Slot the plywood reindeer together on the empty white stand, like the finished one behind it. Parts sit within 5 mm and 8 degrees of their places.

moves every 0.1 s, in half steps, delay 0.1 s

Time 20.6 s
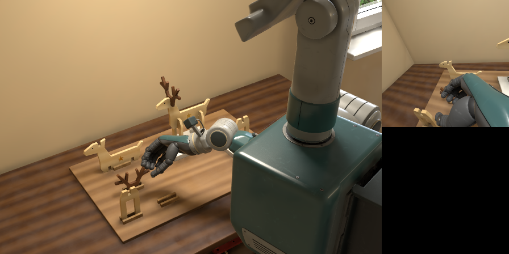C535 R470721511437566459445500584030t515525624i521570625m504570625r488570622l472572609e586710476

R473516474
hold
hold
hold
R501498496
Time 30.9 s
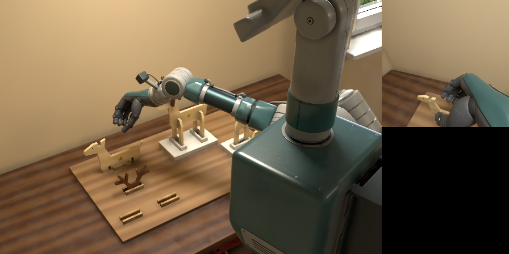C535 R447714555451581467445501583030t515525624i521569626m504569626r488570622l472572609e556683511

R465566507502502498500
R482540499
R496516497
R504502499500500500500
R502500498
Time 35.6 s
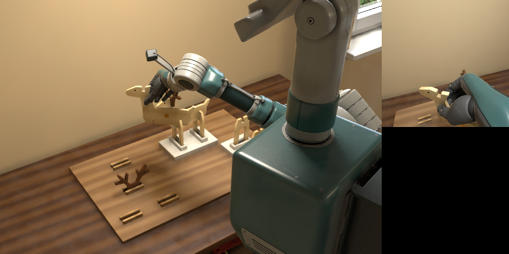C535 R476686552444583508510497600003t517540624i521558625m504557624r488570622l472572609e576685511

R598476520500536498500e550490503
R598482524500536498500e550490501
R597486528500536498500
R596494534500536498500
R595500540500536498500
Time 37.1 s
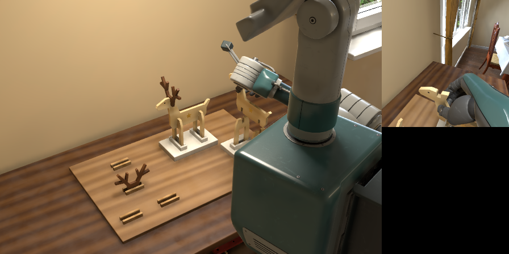C535 R539701582467583546577495564003t517540624i521558625m504557624r488570622l472572609e605684503

hold
hold
R499502496
R497508495e500498500
R497514495e502498500
R498516498
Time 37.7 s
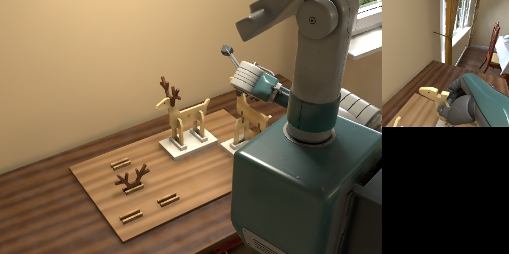C535 R539702582467582546577495564003t517540624i521558625m504557624r488570622l472572609e605684503

R500518498
R501518496
R501518496
R500516498
R500516498
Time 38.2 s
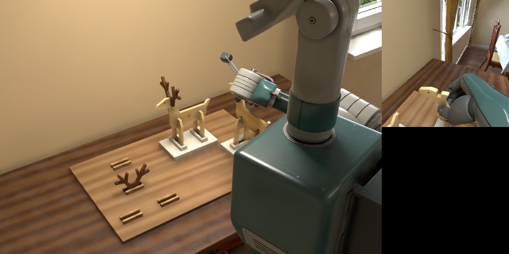C535 R539708582467583546577495564003t517540624i521558625m504557624r488570622l472572609e605686502

R501516496
R501516496
R500516498
R500510498
hold
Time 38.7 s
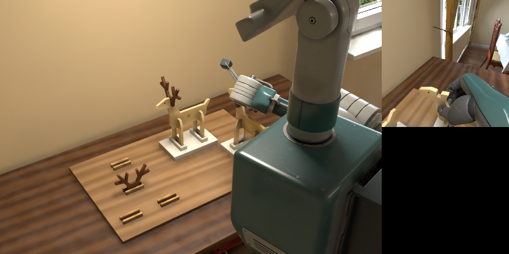C535 R539713582467583546577495564003t517540624i521558625m504557624r488570622l472572609e605688500

hold
hold
Rt500508497i500496498m500496498
Rt499500500i500499500m500499500
Rt500499500i500501500m500501500r500501500l500501500
Rt500499500i500502500m500502500r500502500l500502500
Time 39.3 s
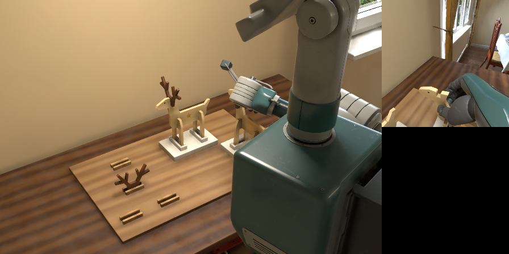C535 R539713582467583546577495564005t517538624i521559625m504557624r488570622l472572609e605688500

R499498496t500498500i500502500m500502500r500503500l500503500
R501492494t500498500i500503500m500503500r500504500l500504500
R503470490t499490500i500508500m500509500r500508500l500508500
R506446485500496500500t499488500i500508500m500509501l500507500e519478511
R501422480499484504500r500503500l500504500e535464513
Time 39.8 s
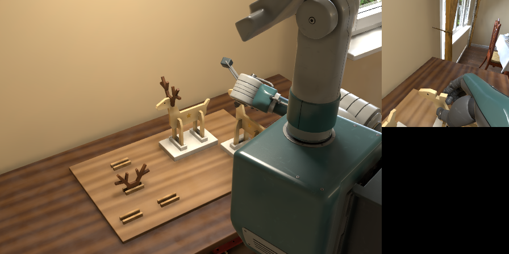C535 R540707581467583546576495565023t516529624i521567625m504567625r488579622l472581610e607686501

R494412473499472506500t499495500r500499500l500499500e541458510
R475422460501466506500m500501500r500497500l500497500e536466503
R457444448501464508500r500496500l500496500e524480499
R441472443499462508500r500495500l500496500e513494496
R431498444499462508500r500495500l501496500e503506494
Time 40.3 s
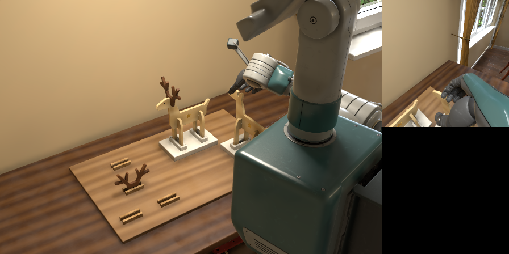C535 R530690570449580532553500585030t515524624i521569625m504569625r488575622l472578610e614679502

R426516449501462508500r500496500l501496500e497514492
R426528453499462508500r500497500l500496500e493518491
R425534457499462508500e489518490
R425538461501464510500e487518492
R424542463501464510500
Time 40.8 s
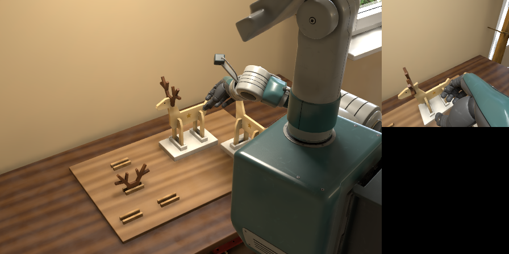C535 R509698557435575511520503598030t515524624i521569625m504569625r488570622l472573610e611683500

R426544465499462508500
R426546467499462508500
R426548469501464510500
R425550471501464510500
R427550472499462508500
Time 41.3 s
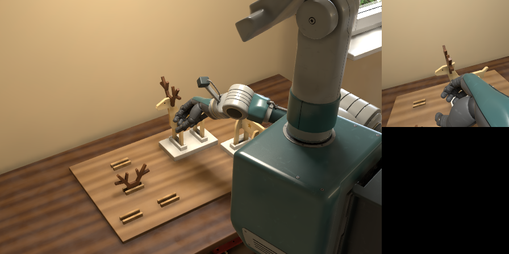C535 R488710548430570487485504599030t515524624i521569625m504569625r488570622l472573610e603688501

R427552470499462508500
R429554470501464508500
R430556468501464508500
R432556468499466508500
R439552471499476506500
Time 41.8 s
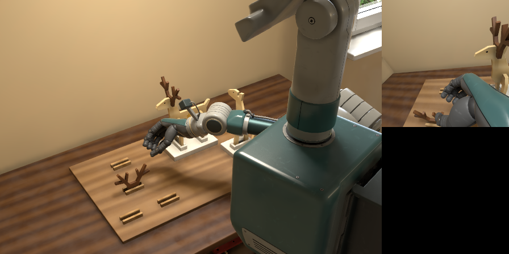C535 R468725539434564462451502587030t515524624i521569625m504569625r488570622l472573610e590688506

R451544473501486504500
R472526482
R491508493500498500500
hold
hold
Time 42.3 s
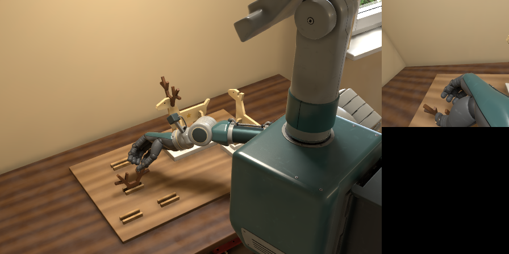C535 R462731535435563457445501584030t515524624i521569625m504569625r488570622l472573610e583690506

hold
R501498496
R495506491
R486522484502500500500
R477536479
R471542476
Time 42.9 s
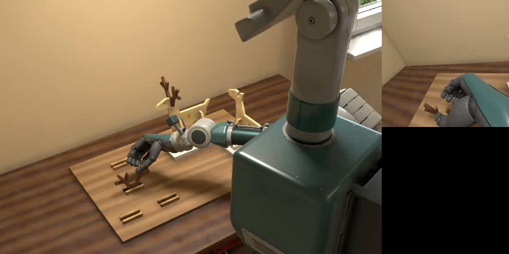C535 R460735533436563457445501584030t515524624i521569625m504569625r488570622l472573610e580692504

R473538478
R480532483
R488520488
hold
hold
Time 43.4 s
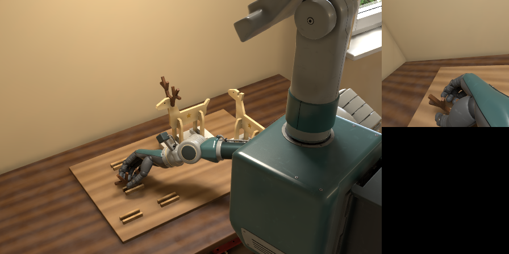C535 R454743529436563457445501584030t515524624i521569625m504569625r488570622l472573610e575696501

hold
hold
Rt500511500i501495500m499494501r500509500l503504500
Rt501514499m499493500r501512502l502511499
Rt502515498i500495500m500492499r501512501l502511499
Rt502512498i500494500m501491498r500512500l501511498
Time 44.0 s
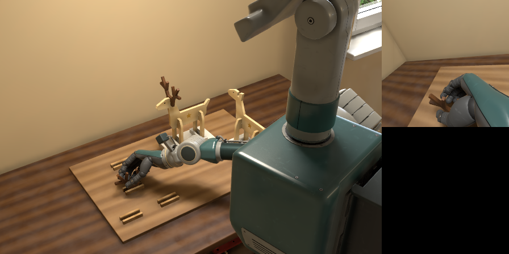C535 R454743529435563457445501584014t516535624i522565625m503563626r488580623l474580609e575696501

Ri500494500m501492498r500512500l500510498
Rt501506499i499493499m500491497r499512499l499510497
Rt501511497i499492498m500491497r499512498l498509497
Rt501513496i499490497r499512498l499507498
Ri499490497m501493497
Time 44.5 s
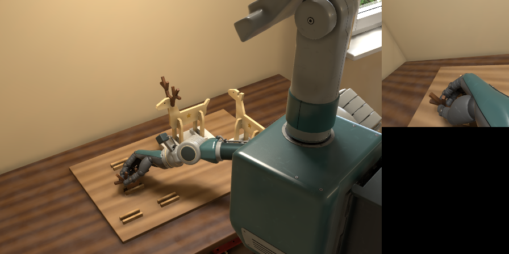C535 R454743530435563457445500584003t517540624i521559626m504558625r487599622l473596605e575696501

Rr500506499l499504499
Rr500505499l499505497
hold
R501496496
R501484496
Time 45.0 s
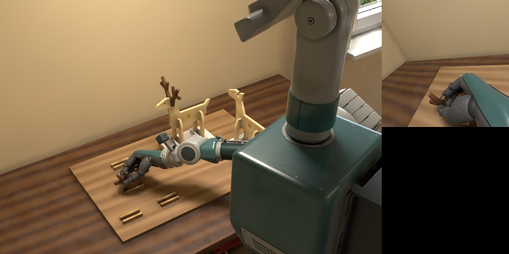C535 R454743529436563457445501584003t517540624i521558626m504558625r487609620l472603602e575696501

R501472496
R501462496
R501462496
R499474496
hold
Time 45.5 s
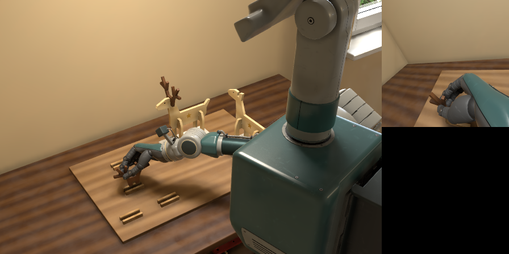C535 R454736529436564458445501584003t517540625i521558626m504557625r487609620l472604602e576695502

hold
R500498498
R502492498
R505466497e508488513
R507436495502498500500
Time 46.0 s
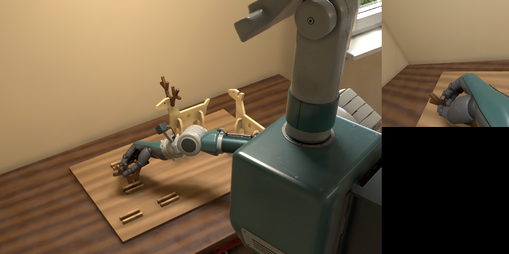C535 R454734529435563457445501584003t517540625i521558626m504557625r487609620l472604602e577694503

R516412498
R528402500502498502500
R540400502
R550406503500496502500
R557414508
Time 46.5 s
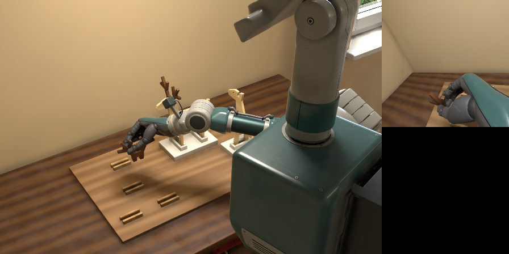C535 R461710530435563458445499583003t517540625i521558626m504557625r487609620l472604602e588686509

R563418515502496502500
R570426520
R575432525502496500500
R581440529502496502500
R582448536502496502500
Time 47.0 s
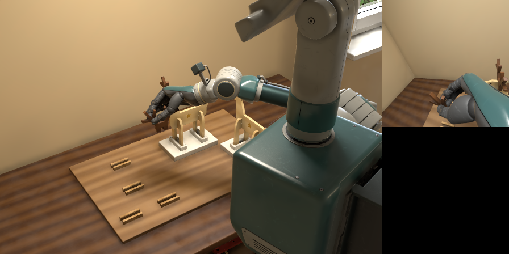C535 R481689537435563457442497582003t517540625i521558626m504557625r487609620l472604602e607669513

R583458542
R584466548500498500500
R583474554502496502500
R581482558
R578490561
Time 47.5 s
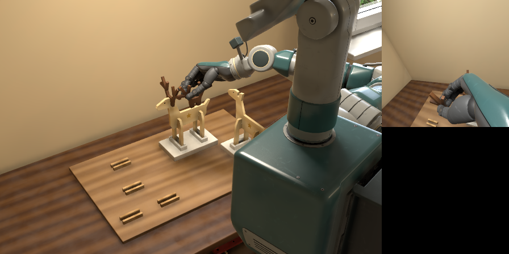C535 R504680551435562456441495580003t517540625i521558626m504557625r487609620l472604602e622652510

R578496565502496502500
R575504569e501524492
R573512573e488532498
R566520574502498500500e475536507
R559530571e464536513
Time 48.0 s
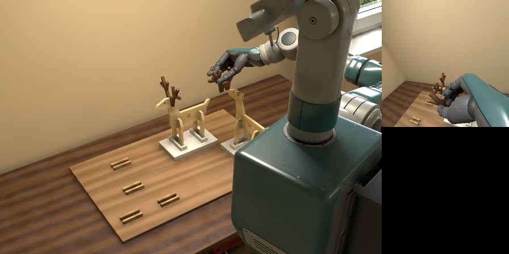C535 R525681570435562455439493579003t517540625i521558626m504557625r487609620l472604602e622657509

R543534556e462532513
R527532536e466528511
R514520516e479516507
Re491504505
hold
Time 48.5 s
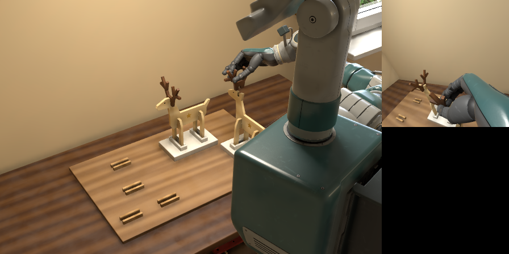C535 R534689582436562455438493578003t517540625i521558626m504557625r487609620l472604602e616662511

hold
R503504496500500502500
R502508498497498504500
R502512498
R501514496
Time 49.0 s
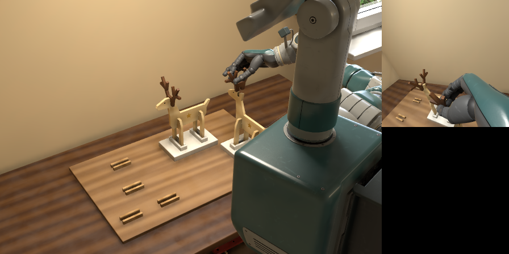C535 R534690582435560454438493578003t517540625i521558626m504557625r487609620l472604602e615664511

R501518494
R501518494
R501518496
R500516498
R501516496
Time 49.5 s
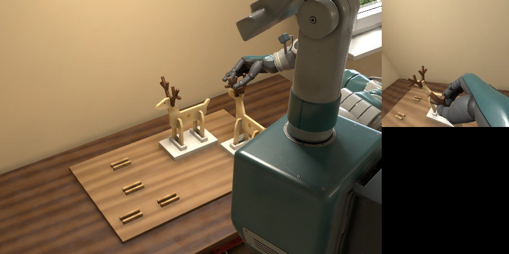C535 R534695582435560454438493578003t517540625i521558626m504557625r487609620l472604602e613666511

R501516496
R501510496
hold
hold
Rt497486500i500505500m500506499l500498501
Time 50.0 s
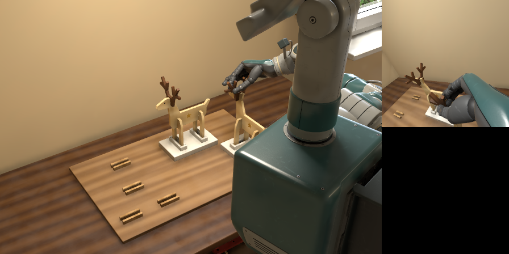C535 R534698582435560454438493578003t517540625i521558626m504557625r487609620l472604602e613668510

Rt497483501i499508501
Rt495475502i498512502m501508502l500498501
Rt495473500i499512502m501511503l500499501
Rt495474498i500512501m500511502
Rt496481498i501512501m499510502
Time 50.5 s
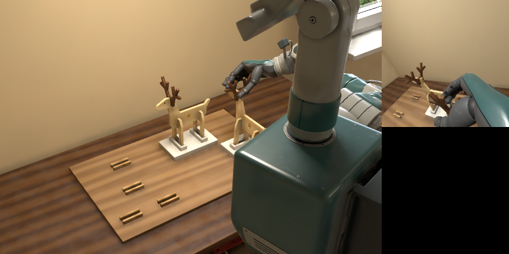C535 R534698582435560454438493578046t512509626i519572628m505569626r487609620l472602603e613668510

Rt498490499i501512500m499510501l500502499
Rt499497499i501511499m500509500
Ri500509499m500509500l500502499
Ri500509499m500509500l500502499
Ri500509498m500509499
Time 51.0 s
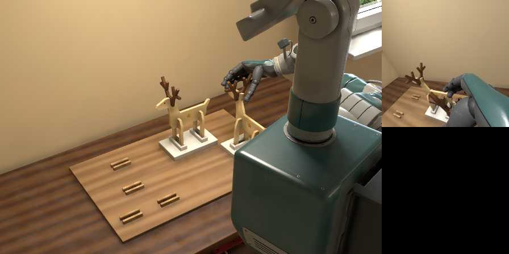C535 R534698582435560454438493578076t509496624i521590627m504584627r487609620l472604602e613668510

Ri501507498m500509499l499501499
R503494496m500509499
R512476504m500507499
R521454509l501499501
R522430503l501498502
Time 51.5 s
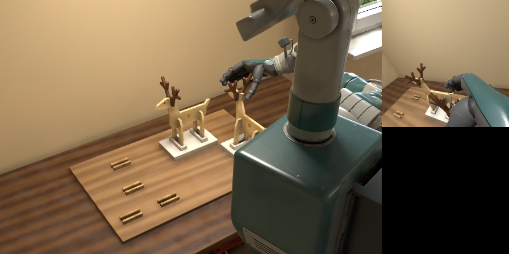C535 R536695583435560454438493578088t508496624i521598625m504598626r487609620l471606601e613665511

R518416490l501499501e526456504
R506410471l500501499e539448495
R496412457e544446490
R496418457
R500430468
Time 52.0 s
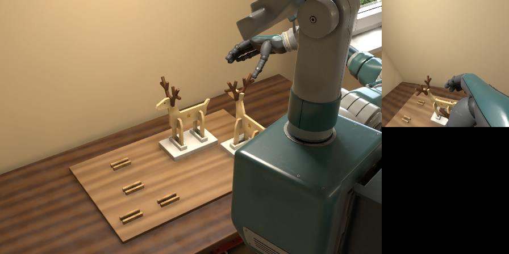C535 R538672578435561454438493578088t509496624i521598625m504598626r487609620l472603603e624651509

R501458482
hold
hold
hold
hold
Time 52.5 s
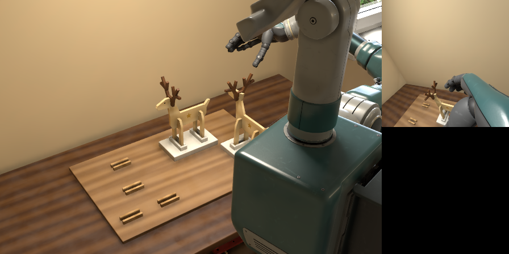C535 R538665576435560454438493578088t509496624i521598625m504598626r487609620l472603603e625649509

hold
R503498492
hold
R503498494
hold
hold
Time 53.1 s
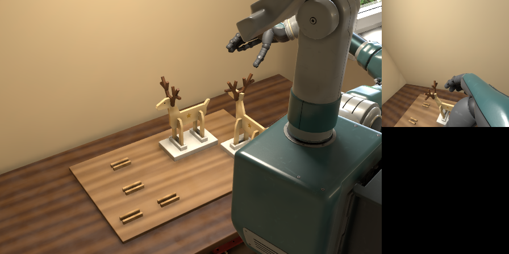C535 R538665576435560454438493578088t509496624i521598625m504598626r487609620l472603603e626649509

hold
hold
hold
hold
hold
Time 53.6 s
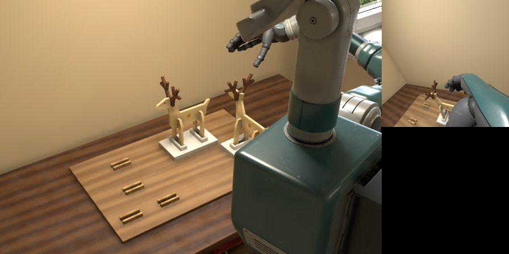C535 R538665576435560454438493578088t509496624i521598625m504598626r487609620l472603603e626649509

hold
hold
hold
hold
hold
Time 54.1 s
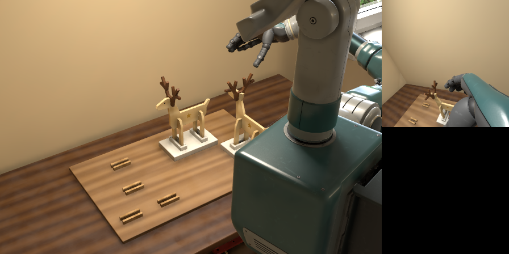C535 R538665576435560454438493578088t509496624i521598625m504598626r487609620l472603603e626649509

done
